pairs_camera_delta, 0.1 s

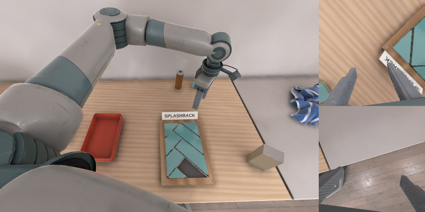R 688 148 267, 0 61 79, 91 32 -25, 128. L 183 -22 631, 0 62 78, -58 64 -51, 69. Base. Head 24 52. Camera 574, 0 -61 -79

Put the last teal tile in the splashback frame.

R: position x=+0 y=+0 z=+0 | L: position x=+19 y=-48 z=+41 rotation rx=+0.5 ry=-3.4 rz=-4.3 | base forward=+0 left=+0 turn_left=+0.0
